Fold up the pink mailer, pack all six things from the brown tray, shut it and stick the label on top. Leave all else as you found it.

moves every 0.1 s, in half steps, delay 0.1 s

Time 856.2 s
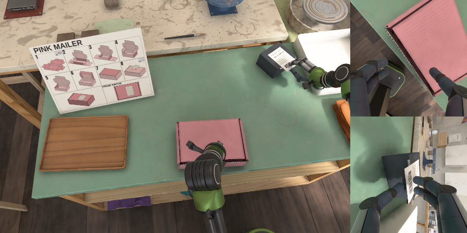C564 R617723418444534575480406528018t500482645i512517646m488517647e641679295 L518710309496599517557489581081t500550645i512452646m488452646e532696211

Rt500504500i500495500m500495500
Rt500505500i500494500m500494500
Rt500505500i500494500m500494500
Rt500505500i500495500m500494500
Rt500505500i500494500m500494500
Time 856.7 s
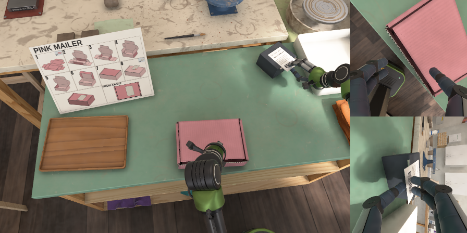C564 R617723418444535575480406528007t500487646i512512647m488511647e641679295 L518710309496599517557489581081t500550645i512452646m488452646e532696211

Rt500505500i500494500m500494500
Rt500505500i500495500
Rt500502499i500498499m500497499
Rt500507496i500495496m500493496
R500496496t500511494i500491495m500490495
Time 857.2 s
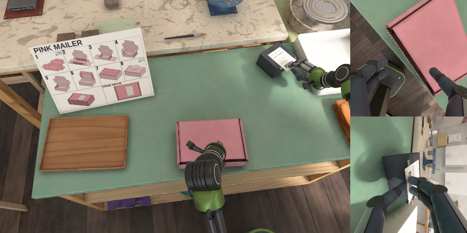C564 R617723418444534575480406528000t500490646i512507647m488507648e641679295 L518710309496599517557488581081t500550645i512452646m488452646e532696211

R510486483t500513494i500490496m500489495
R522474468
R524458463i500491496m500489495
R518442471t500510495i500490495m500489495
R510434485
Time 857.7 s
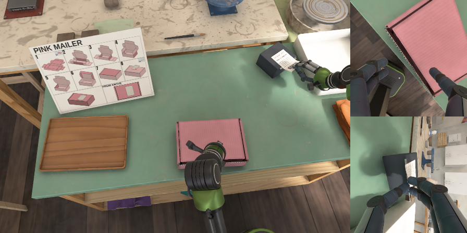C564 R620718414444535575479406528000t500494644i512506647m488506647e641682291 L518710309496599517557488581081t500550645i512452646m488452646e532696211

R507436490
R503446493t500509496
R503456495
R501472494
hold
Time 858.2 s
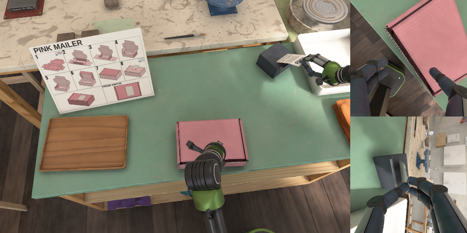C564 R621707412444535575479406528000t500493644i512506646m488506647e642682289 L518710310496599517557489581081t500550645i512452646m488452646e532696211

hold
hold
hold
R464478469500506500500 L486498498499510502500t500495500i500505500m500505500
R429460439500512500500 L470496497500518504500
R403456416498516499500 L461496494500526504500t500495500i500505500m500505500
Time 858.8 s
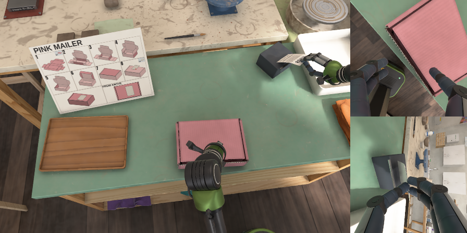C564 R618704410445535576480406528000t500493644i512506646m488505647e640685285 L517710310496599516560489579077t500548645i512454646m488454646e531695212

R394464407498518499500 L459496494500528504500t500495500i500505500m500505500
R392480406498518499500 L459496494498528504500t500495500i500505500m500505500
R392490406498518499500 L460496496498528504500t500495500i500505500m500505500
R394496407498518499500 L461496499498528504500t500495500i500505500m500505500
R394496407498518499500 L462496502501528503500t500495500i500505500m500505500
